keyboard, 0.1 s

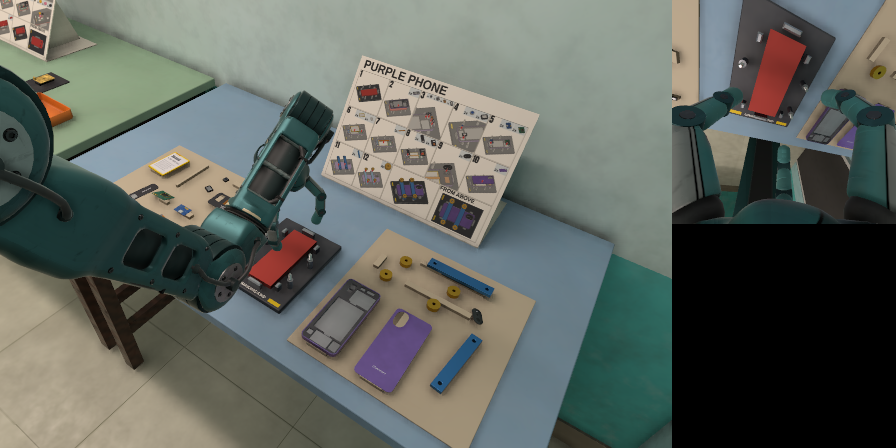R -58 598 637, 7 99 -8, 74 -11 -66, 99, tips 0 -61 153, 49 28 153, -49 28 153. Base. Camera 719, 4 68 73, 100 -6 0

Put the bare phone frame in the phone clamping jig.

> d13 s15 i1 e7 x5 thumb 0 -6 0 index -3 -1 0 middle 3 -1 0
